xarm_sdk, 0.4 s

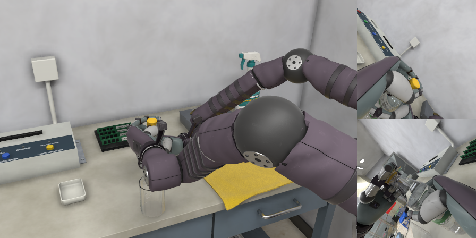R 744 -47 113, 5 100 -1, 100 -5 1, 7, tips 15 21 142, 21 47 137, 4 38 135, -12 45 135, -27 61 120. L 739 -113 212, 6 -100 -3, -100 -6 0, 0, tips 15 -35 138, 17 -46 137, 7 -42 68, -9 -36 58, -23 -36 52. Camera 330 684 682, 34 -82 -46, -92 -39 0
right.set_servo_cartesian([743.6, -47.4, 113.0, 147.9, -89.4, 119.4])
right.set_gripper_position(49)
right.move_thumb(15.4, 20.9, 141.6)
right.move_index(20.7, 46.8, 136.9)
right.move_middle(4.4, 38.0, 135.1)
right.move_ring(-12.0, 44.7, 134.7)
right.move_little(-26.9, 61.0, 120.1)
left.set_servo_cartesian([738.8, -112.8, 212.5, 172.4, -88.3, -79.1])
left.set_gripper_position(0)
left.move_thumb(15.4, -34.9, 137.7)
left.move_index(17.0, -46.4, 136.9)
left.move_middle(6.5, -42.1, 68.0)
left.move_ring(-9.1, -36.1, 57.6)
left.move_little(-22.8, -35.9, 52.0)

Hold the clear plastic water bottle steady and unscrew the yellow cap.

right.set_servo_cartesian([744.2, -47.0, 111.3, 101.7, -89.6, 164.7])
right.set_gripper_position(0)
right.move_thumb(13.9, 34.8, 140.7)
right.move_index(19.5, 37.2, 133.2)
right.move_middle(4.4, 37.5, 134.9)
right.move_ring(-11.9, 42.8, 133.5)
right.move_little(-26.6, 60.0, 119.9)
left.set_servo_cartesian([744.8, -114.5, 214.1, 167.6, -88.2, -54.8])
left.move_thumb(20.4, -73.1, 118.6)
left.move_index(20.6, -21.9, 120.4)
left.move_middle(6.5, -39.1, 68.0)
left.move_ring(-8.9, -35.4, 58.0)
left.move_little(-23.0, -35.3, 52.1)
